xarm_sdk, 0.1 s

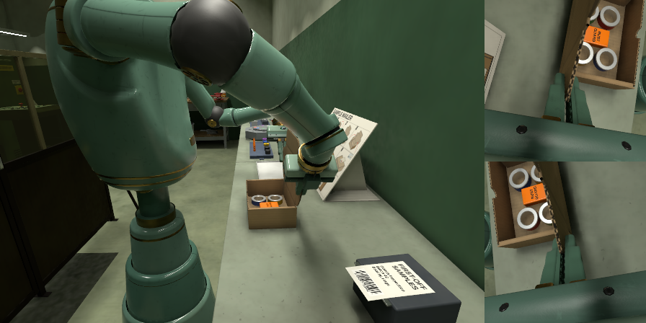R 444 -145 136, -5 59 -81, 100 3 -4, 2. L 436 136 132, -1 -58 -81, -100 -2 4, 4. Base. Camera 314 -765 419, -3 95 -31, 100 2 -3
right.set_servo_cartesian([444.0, -144.7, 136.0, -176.8, -36.0, 89.7])
right.set_gripper_position(19)
left.set_servo_cartesian([435.6, 135.6, 132.0, 177.5, -35.6, -87.2])
left.set_gripper_position(33)
base.move(0.0, 0.0, 0.0)

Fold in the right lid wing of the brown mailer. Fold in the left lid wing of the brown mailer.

right.set_servo_cartesian([442.3, -143.8, 134.5, -176.9, -36.0, 89.7])
right.set_gripper_position(0)
left.set_servo_cartesian([435.4, 135.6, 131.9, 177.8, -35.5, -87.2])
left.set_gripper_position(2)
base.move(-0.1, -0.1, 0.0)
